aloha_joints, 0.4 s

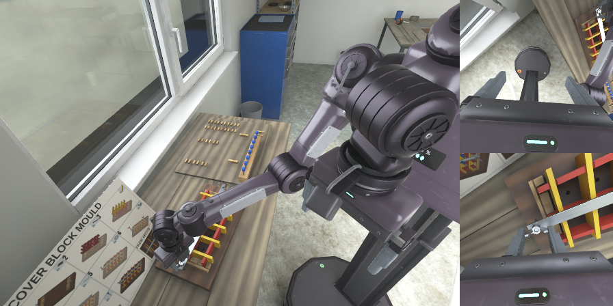R joints 29 4 11 54 12 -83 50, 580 -339 92, 0 0 -100, -96 -29 0, 41. L joints 159 4 -126 111 -34 55 -157, 376 -24 520, 0 0 -100, 0 -100 0, 110. Torso joints 896. Base. Camera 602 56 854, -38 -64 -66, -84 55 -5
[2.777, 0.064, -2.193, 1.930, -0.601, 0.954, -2.743, 1.00, 0.509, 0.078, 0.198, 0.942, 0.207, -1.449, 0.865, 0.37, 0.896, 0.000, 0.000, 0.000]

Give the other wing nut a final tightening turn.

[2.776, 0.064, -2.194, 1.929, -0.601, 0.954, -2.744, 1.00, 0.510, 0.081, 0.188, 0.936, 0.214, -1.450, 0.873, 0.49, 0.896, 0.000, 0.000, -0.001]
